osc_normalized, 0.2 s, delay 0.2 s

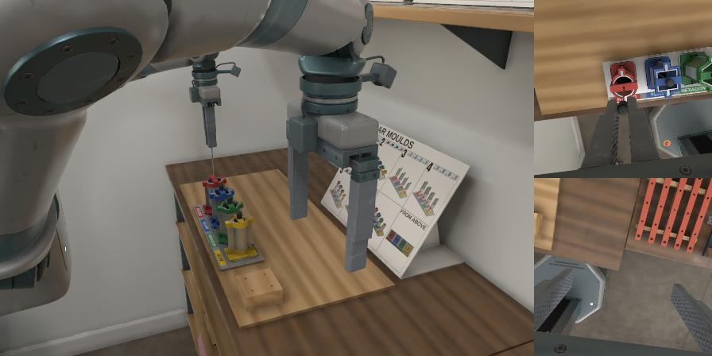R 454 -361 342, 0 0 -100, 0 -100 0, 128. L 527 360 234, 2 1 -100, -8 -100 -1, 13. Base. Camera 187 -776 638, 38 83 -41, 91 -42 -2

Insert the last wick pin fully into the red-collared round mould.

[0.000, 0.000, 0.000, 0.000, 0.000, 0.000, -1.00, 0.001, -0.003, -0.025, 0.000, 0.000, 0.000, 0.87, 0.000, 0.000, 0.000]
